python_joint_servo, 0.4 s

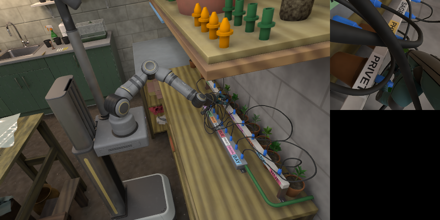R joints -43 67 -61 99 -28 -60 -3, 666 27 107, 84 -27 -47, 34 94 7, 1, tips 12 29 90, 15 49 92, 6 38 53. Torso joints 573. Base. Camera 238 -866 814, 5 80 -60, 98 -16 -13
arm.servo_j([-0.746, 1.166, -1.066, 1.731, -0.489, -1.052, -0.052])
arm.gripper.move(0.001)
arm.move_thumb(0.012, 0.029, 0.090)
arm.move_index(0.015, 0.049, 0.092)
arm.move_middle(0.006, 0.038, 0.053)
torso.move(0.573)
base.move(0.000, 0.000, 0.000)

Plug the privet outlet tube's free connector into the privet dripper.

arm.servo_j([-0.773, 1.167, -1.083, 1.759, -0.485, -1.058, -0.049])
arm.gripper.move(0.013)
arm.move_thumb(0.015, 0.021, 0.091)
arm.move_index(0.014, 0.058, 0.091)
arm.move_middle(0.006, 0.036, 0.062)
